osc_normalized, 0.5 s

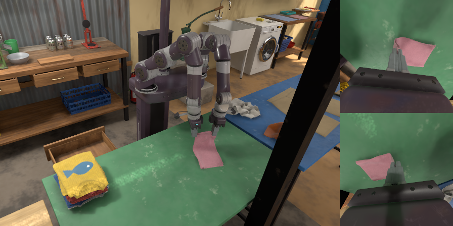R 366 -73 900, 2 14 -99, -90 44 5, 2. L 415 31 898, -3 -4 -100, 91 -42 -1, 3. Base. Camera 1102 -834 1709, -66 52 -55, 59 81 6

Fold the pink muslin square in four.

[0.339, -0.184, -0.002, 0.031, 0.036, 0.023, 0.89, 0.343, -0.178, 0.009, 0.005, 0.061, -0.002, 1.00, 0.000, 0.000, 0.000]
